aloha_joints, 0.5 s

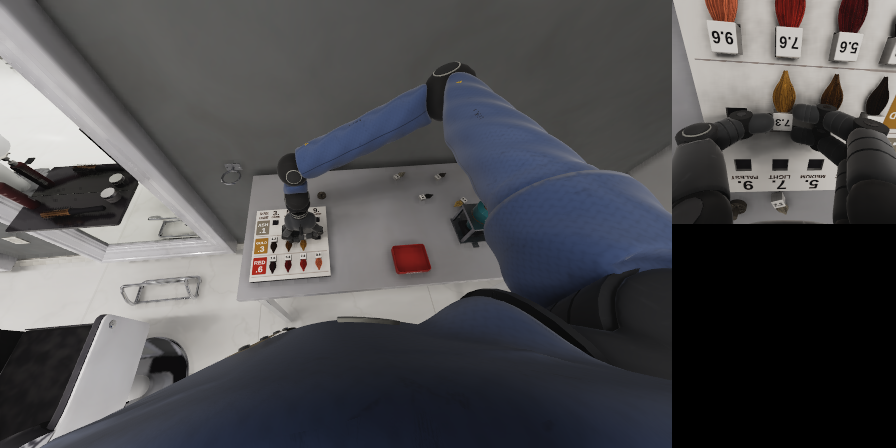R joints 81 16 -114 109 -64 -17 95, 567 56 841, 1 6 -100, 7 100 6, 19, tips 0 -23 158, 15 19 160, -15 19 160. Torso joints 861. Base. Head -9 59. Camera 125 -14 1661, 51 -8 -86, -15 -99 0
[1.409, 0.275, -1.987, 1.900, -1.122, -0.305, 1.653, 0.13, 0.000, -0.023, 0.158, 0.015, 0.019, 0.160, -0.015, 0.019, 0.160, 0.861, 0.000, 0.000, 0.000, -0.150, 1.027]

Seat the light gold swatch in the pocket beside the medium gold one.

[1.410, 0.274, -1.987, 1.901, -1.126, -0.303, 1.655, 0.19, 0.000, -0.029, 0.158, 0.015, 0.024, 0.160, -0.015, 0.024, 0.160, 0.861, 0.000, 0.000, 0.000, -0.148, 1.024]
